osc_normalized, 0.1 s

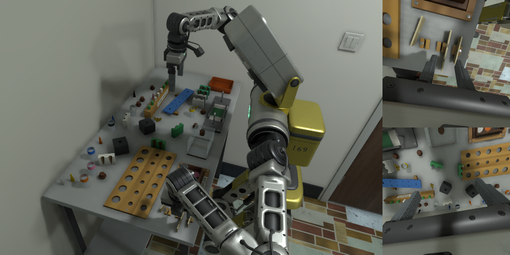R 395 -79 313, 0 0 -100, 0 100 0, 110. L 268 303 64, -2 -21 -98, -100 9 0, 37. Base. Camera 179 792 833, 13 -76 -64, -97 -22 6

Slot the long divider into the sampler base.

[0.000, 0.000, 0.000, 0.000, 0.000, 0.000, -1.00, 0.000, 0.000, 0.000, 0.000, 0.001, 0.009, 0.33, 0.000, 0.000, 0.000]
